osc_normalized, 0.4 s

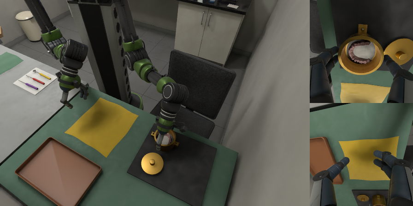R 447 83 138, 9 -4 -99, -93 36 -10, 58, tips 0 -38 145, 12 37 147, -12 37 147. L 529 503 59, 0 0 -100, 95 -31 0, 103, tips 0 61 146, 12 -60 147, -12 -59 147. Base. Camera 914 519 779, -62 -10 -78, -15 99 0

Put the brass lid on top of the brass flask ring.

[0.000, 0.000, 0.000, 0.000, 0.000, 0.000, 0.08, 0.000, 0.000, 0.000, 0.000, 0.000, 0.000, 0.000, 0.000, 0.000, 0.012, -0.007, 0.105, 0.000, 0.000, 0.000, -0.71, 0.000, 0.000, 0.000, 0.000, 0.000, 0.000, 0.000, 0.000, 0.000, 0.000, 0.000, 0.000]
